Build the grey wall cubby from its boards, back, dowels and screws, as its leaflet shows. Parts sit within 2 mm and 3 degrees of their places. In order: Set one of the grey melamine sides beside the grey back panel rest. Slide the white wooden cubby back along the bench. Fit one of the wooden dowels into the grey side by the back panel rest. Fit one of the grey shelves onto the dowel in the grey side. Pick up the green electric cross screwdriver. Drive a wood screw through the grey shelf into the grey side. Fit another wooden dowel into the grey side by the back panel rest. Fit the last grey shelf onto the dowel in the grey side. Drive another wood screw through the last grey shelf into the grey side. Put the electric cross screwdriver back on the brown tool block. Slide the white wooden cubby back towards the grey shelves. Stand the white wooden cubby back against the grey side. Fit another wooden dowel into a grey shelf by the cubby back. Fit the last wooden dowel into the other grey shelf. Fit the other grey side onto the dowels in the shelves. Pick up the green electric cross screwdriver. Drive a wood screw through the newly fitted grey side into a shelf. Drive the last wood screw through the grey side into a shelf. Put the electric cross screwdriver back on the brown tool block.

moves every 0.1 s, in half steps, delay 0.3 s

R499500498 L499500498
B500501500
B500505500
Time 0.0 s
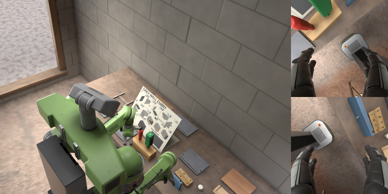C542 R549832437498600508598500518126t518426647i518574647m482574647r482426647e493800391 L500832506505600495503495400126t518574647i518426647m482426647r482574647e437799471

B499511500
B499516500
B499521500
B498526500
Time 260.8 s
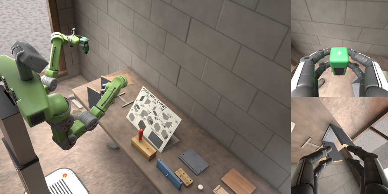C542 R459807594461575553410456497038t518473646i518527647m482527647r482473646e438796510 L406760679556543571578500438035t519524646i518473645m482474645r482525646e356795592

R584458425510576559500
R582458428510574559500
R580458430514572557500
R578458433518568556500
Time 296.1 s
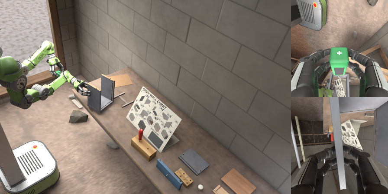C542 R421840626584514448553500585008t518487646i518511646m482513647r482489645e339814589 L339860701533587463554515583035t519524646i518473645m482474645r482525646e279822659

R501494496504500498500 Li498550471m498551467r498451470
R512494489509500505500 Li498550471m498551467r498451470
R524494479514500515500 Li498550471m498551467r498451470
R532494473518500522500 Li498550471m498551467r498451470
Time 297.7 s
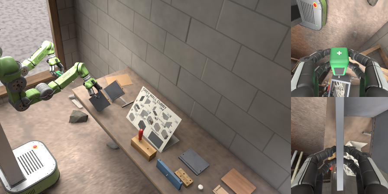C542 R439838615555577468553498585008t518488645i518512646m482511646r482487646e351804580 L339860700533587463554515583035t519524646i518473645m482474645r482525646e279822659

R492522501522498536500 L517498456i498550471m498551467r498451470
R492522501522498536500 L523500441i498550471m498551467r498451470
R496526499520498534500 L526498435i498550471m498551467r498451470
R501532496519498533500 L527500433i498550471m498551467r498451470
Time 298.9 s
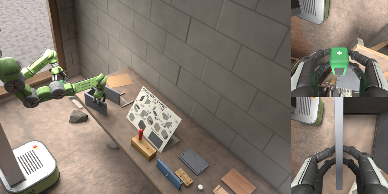C542 R439857615489599508553499585008t518488646i518511646m482511646r482487646e375794575 L353861670533587465553514584035t519524646i518473645m482474645r482525646e278828642

R497498500499498499500 Li498550471m498551467r498451470
L497498500499500499500i498550471m498551467r498451470
Li498550471m498551467r498451470
L499496499i498550471m498551467r498451470
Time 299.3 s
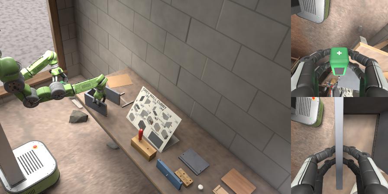C542 R438858615489599509554498584008t518488646i518511646m482511646r482487646e376795575 L354861668534587464553514584035t519524646i518473645m482474645r482525646e277828640

Li498550471m498551467r498451470
L497496500i498550471m498551467r498451470
Li498550471m498551467r498451470
Li498550471m498551467r498451470
Li498550471m498551467r498451470
Li498550471m498551467r498451470
Li498550471m498551467r498451470
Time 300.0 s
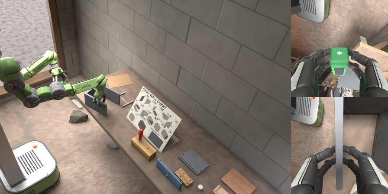C542 R438858615489599509553499585008t518488646i518511646m482511646r482487646e376795575 L354861668534587464553514584035t519524646i518473645m482474645r482525646e277828640

Li498550471m498551467r498451470
Li498550471m498551467r498451470
Li498550471m498551467r498451470
Li498550471m498551467r498451470
Li498550471m498551467r498451470
Rm500454462r500547463e510486506 L501494501i498550471m498551467r498451470e504488504
L510488504500504497500i498550471m498551467r498451470
L516486503i498550471m498551467r498451470
L516490500i498550471m498551467r498451470
L511494496500500500500i498550471m498551467r498451470
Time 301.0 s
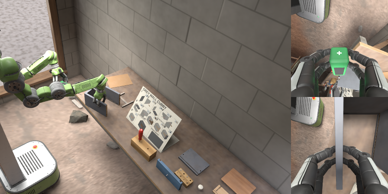C542 R438858615489599509553499585008t518488646i518511646m482511646r482487646e376795575 L354861668533587464553514583035t519524646i518473645m482474645r482525646e277827641

Li498550471m498551467r498451470
Li498550471m498551467r498451470
Li498550471m498551467r498451470
Li498550471m498551467r498451470
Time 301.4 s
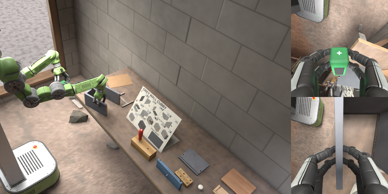C542 R439858615489599509553499585008t518488646i518511646m482511646r482487646e376795575 L358859668533587463555514583035t519524646i518473645m482474645r482525646e280826642

Li498550471m498551467r498451470
Li498550471m498551467r498451470
L496498499i498550471m498551467r498451470
Li498550471m498551467r498451470
Li498550471m498551467r498451470
Li498550471m498551467r498451470
Li498550471m498551467r498451470
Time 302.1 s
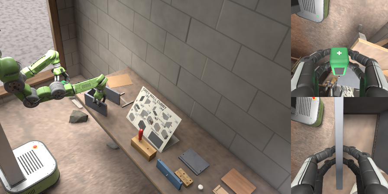C542 R439858615489599509553499585008t518488646i518511646m482511646r482487646e376795575 L358860668533587464555514583035t519524646i518473645m482474645r482525646e280826642

Li498550471m498551467r498451470
Li498550471m498551467r498451470
Li498550471m498551467r498451470
Li498550471m498551467r498451470
Li498550471m498551467r498451470
Li498550471m498551467r498451470
L499498499i498550471m498551467r498451470
L501498496i498550471m498551467r498451470
L505496494i498550471m498551467r498451470
L509496492i498550471m498551467r498451470
L509496492i498550471m498551467r498451470
L509496492i498550471m498551467r498451470
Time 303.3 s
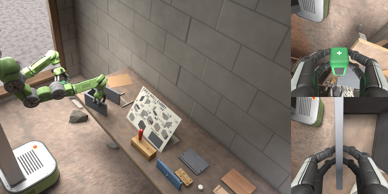C542 R439858615489599509553499585008t518488646i518512646m482511646r482487646e376795575 L358860668533587464555514583035t519524646i518473645m482474645r482525646e280826642

L505496494i498550471m498551467r498451470
Li498550471m498551467r498451470
Li498550471m498551467r498451470
Li498550471m498551467r498451470
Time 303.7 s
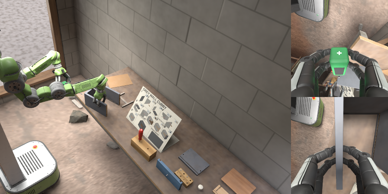C542 R439858615489599509553499585008t518488646i518512646m482511646r482487646e376795575 L361860666533587463555514583035t519524646i518473645m482474645r482525646e282826642

Li498550471m498551467r498451470
Li498550471m498551467r498451470
Li498550471m498551467r498451470
Li498550471m498551467r498451470
Li498550471m498551467r498451470
Li498550471m498551467r498451470
Re510486506 Li498550471m498551467r498451470e501490501
L500498497i498550471m498551467r498451470
R496500499 L505498494i498550471m498551467r498451470
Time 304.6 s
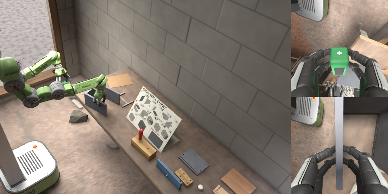C542 R439858615489599509553499585008t518488646i518511646m482511646r482487646e376795575 L361860666533587464555514583035t519524646i518473645m482474645r482525646e282826642

L508498494i498550471m498551467r498451470
R494502500 L509498492i498550471m498551467r498451470
R494504500 L507498493i498550471m498551467r498451470
R494506500 L505496494i498550471m498551467r498451470
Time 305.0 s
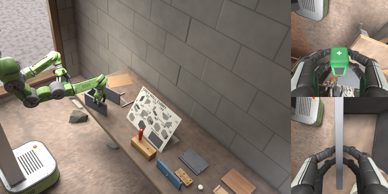C542 R439858615489599509553498585008t518488645i518512646m482511646r482487646e376794575 L362860665533587463555514583035t519524646i518473645m482474645r482525646e282825642

R493510502 L505496494i498550471m498551467r498451470
R493512502 L508496494i498550471m498551467r498451470
Li498550471m498551467r498451470
Li498550471m498551467r498451470
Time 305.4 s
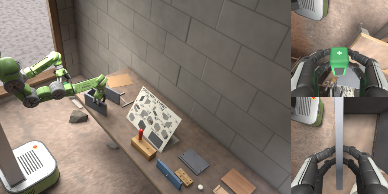C542 R438858615490599509553498585008t518488645i518511646m482511646r482487646e376795575 L363860664533587464554514583035t519524646i518473645m482474645r482525646e283824642

Li498550471m498551467r498451470
Li498550471m498551467r498451470
Li498550471m498551467r498451470
Rt500534479m500454463r500548462 Li498550471m498551467r498451470
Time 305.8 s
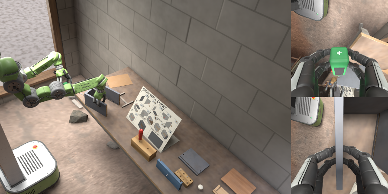C542 R438858615490599509553498585007t518488645i518511646m482511646r482487646e376795575 L363860664533587464554514583035t519524646i518473645m482474645r482525646e283824642

Li498550471m498551467r498451470
Li498550471m498551467r498451470
R492514503 L507498493i498550471m498551467r498451470
Re505512507 Li498550471m498551467r498451470
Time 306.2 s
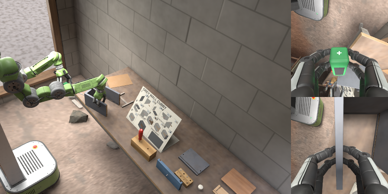C542 R438858615490599509553498585007t518488646i518511646m482511646r482487646e376795575 L364860664533587463555514583035t519524646i518473645m482474645r482525646e283824642

Re505516507 L508496494i498550471m498551467r498451470
Re503516505 L508496494i498550471m498551467r498451470
R490514502e500514506 Li498550471m498551467r498451470
Re503516505 L508498491i498550471m498551467r498451470
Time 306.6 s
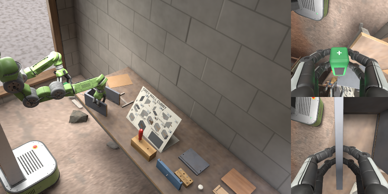C542 R438858615490599508553498585007t518488646i518511646m482511646r482487646e376795575 L364860664533587463555514583035t519524646i518473645m482474645r482525646e283824642

Li498550471m498551467r498451470
Rt500535476i500453462m500453462e503510505 L509494492i498550471m498551467r498451470
Re503510505 L511496491i498550471m498551467r498451470
R489516504e502512507 Li498550471m498551467r498451470
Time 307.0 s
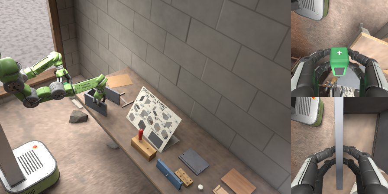C542 R438858615490599508553498585007t518488646i518511646m482511646r482487646e376796575 L364860664533587463555514583035t519524646i518473645m482474645r482525646e284825642

Re500510506 L511496491t499462479m500550470r500451469
L511496491
L512496489
hold
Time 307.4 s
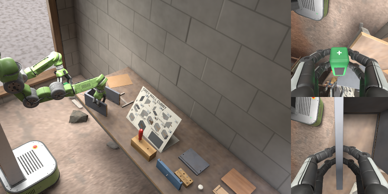C542 R438858615490599508553498585007t518488645i518512646m482511646r482487646e376796575 L364860663533587463555514583035t519524646i518473645m482474645r482525646e284825642

R488516505 L512496489
L512496489
L512496489
R488518505 L513496488
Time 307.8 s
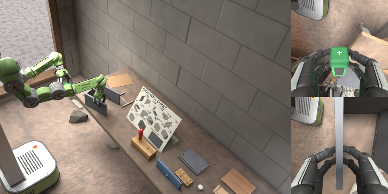C542 R439858615490599508553498585007t518488645i518512646m482511646r482487646e376796575 L364860663533587463555514583035t519524646i518473645m482474645r482525646e284825642

hold
R486518506 L515494489
hold
L513496488
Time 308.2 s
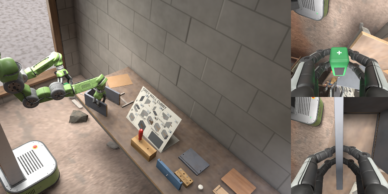C542 R439858615490599508553498585007t518488645i518512646m482511646r482487646e376796575 L365860663532587463555514583035t519524646i518473645m482474645r482525646e284825642

L513496488
L516496488
R485520508
hold
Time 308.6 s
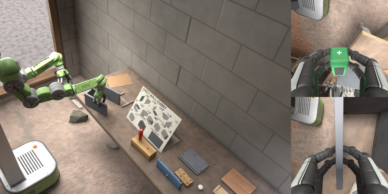C542 R439858615490599508553498585007t518488645i518511646m482511646r482487646e376796575 L365861663532587463555515583035t519524646i518473645m482474645r482525646e284825642

L515494486
hold
L516496488
L518496486
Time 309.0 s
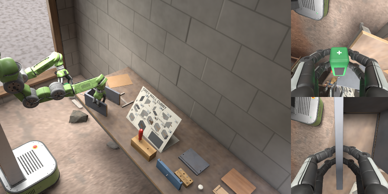C542 R439858615490599508553498585007t518488645i518511646m482511646r482487646e376796575 L365861663532587463555515582035t519524646i518473645m482474645r482525646e285825642

R482522508
L518494486
hold
L518494486
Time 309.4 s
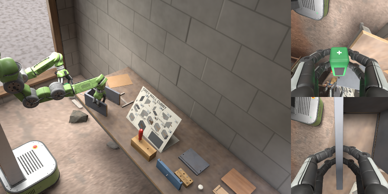C542 R439858615491599508553498585007t518488645i518511646m482511646r482487646e376796575 L366861662532587463555515583035t519524646i518473645m482474645r482525646e285825642

hold
L518494486
L519496485
hold
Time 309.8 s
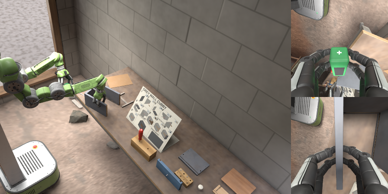C542 R438858615491599508553498585007t518488645i518511646m482511646r482487646e376796575 L366861662532587463555515582035t519524646i518473645m482474645r482525646e285825642

R481524510
L519494485
hold
hold
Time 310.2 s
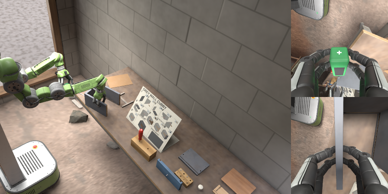C542 R438858615491599508553498585007t518488645i518511646m482511646r482487646e376796575 L366861662532587463555515582035t519524646i518473645m482474645r482525646e285825642

L519494485
R481524510
hold
hold
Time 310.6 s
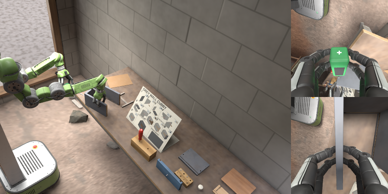C542 R438858615491599508553498585007t518488645i518512646m482511646r482487646e375796575 L367861662532587463555515582035t519524646i518473645m482474645r482525646e285825642

hold
hold
hold
hold
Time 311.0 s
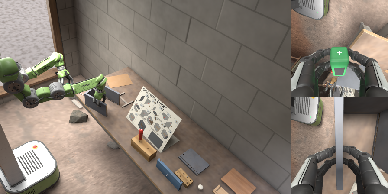C542 R439858615491599508553498585007t518488645i518512646m482511646r482487646e375796575 L367861662532587463555515582035t519524646i518473645m482474645r482525646e286824642

hold
hold
hold
hold
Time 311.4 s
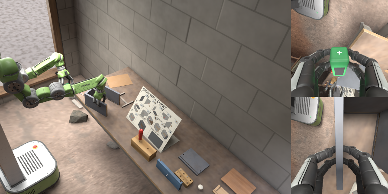C542 R439858615491599508553498585007t518488645i518512646m482511646r482487646e375796575 L367861662532587463555515582035t519524646i518473645m482474645r482525646e286824642

hold
hold
hold
hold
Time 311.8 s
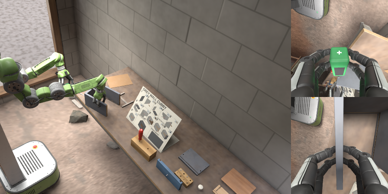C542 R439858615491599508553498585007t518488645i518512646m482511646r482487646e375796575 L367861661532587463554515582035t519524646i518473645m482474645r482525646e286824642

hold
hold
hold
R482520508 L508494491
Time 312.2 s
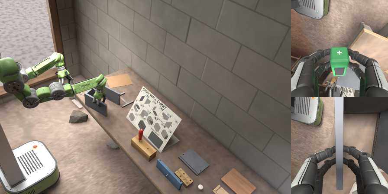C542 R439858615491599508553498585007t518488645i518512646m482511646r482487646e375796575 L367861661532587462554516582035t519524646i518473645m482474645r482525646e286824642

R483516507 L505494494
R488514505 L503494497
R489510504 L497494500
R490506502 L486494507
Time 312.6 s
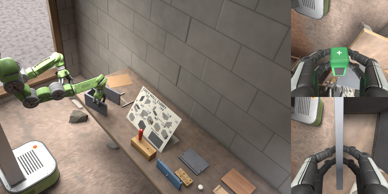C542 R439858615490599508553498585007t518488645i518512646m482511646r482487646e375796575 L367861661532587463554515582035t519524646i518473645m482474645r482525646e286824642

R493504502 L473496516
R496500499 L455496527
R497498497 L445498534
R499496499 L462498522
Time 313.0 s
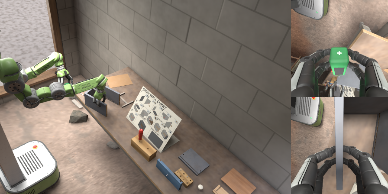C542 R438858615489599509553498585007t518488645i518512646m482511646r482487646e376796575 L366860663533587463555514583035t519524646i518473645m482474645r482525646e284825642

L485496508
hold
hold
hold
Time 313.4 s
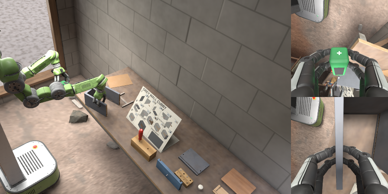C542 R438858615489599508553499585007t518488645i518512646m482511646r482487646e376796575 L357860668533587463554514583035t519524646i518473645m482474645r482525646e280825642

hold
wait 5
L474498541
L450498584
L438496600
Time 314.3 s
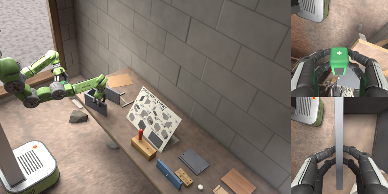C542 R439858615489599508553499585007t518488645i518512646m482511646r482487646e376796575 L357860668533587464555514583035t519524646i518473645m482474645r482525646e280825642

L437496602
L440496601500498500500
L445496593
L464496556
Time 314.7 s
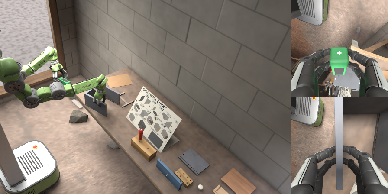C542 R439858615489599508553499585007t518488645i518512646m482511646r482487646e376796575 L349860682533587463555514583035t519524646i518473645m482474645r482525646e279823648

R496496499 L484498518500500500500
R493484499497500495500
R492472501494500489500e488498511
R489460504486500480500e477502514
